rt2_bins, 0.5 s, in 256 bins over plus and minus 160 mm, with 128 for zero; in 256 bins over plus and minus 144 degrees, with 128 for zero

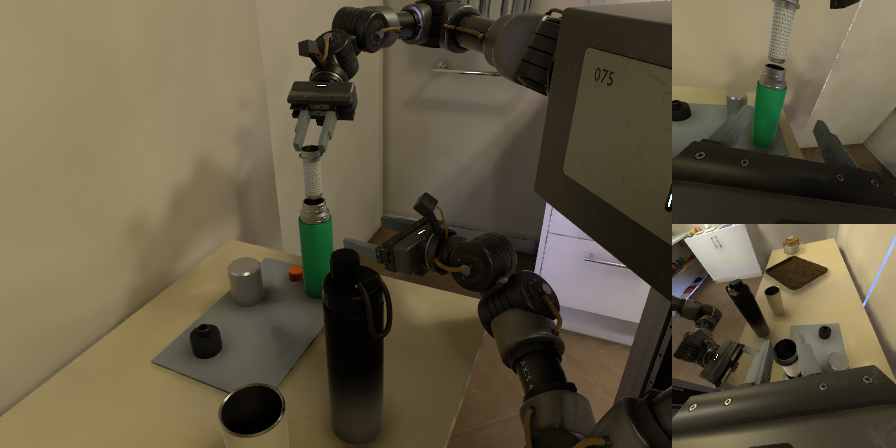R 461 -307 303, 36 79 -49, 91 -41 0, 31. L 378 -241 156, 60 -79 -14, -80 -60 -1, 87. Base. Camera 541 475 580, -13 -87 -48, -98 17 -4

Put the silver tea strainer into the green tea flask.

0 128 128 111 128 128 128 254 128 128 128 128 128 128 53 128 128 128
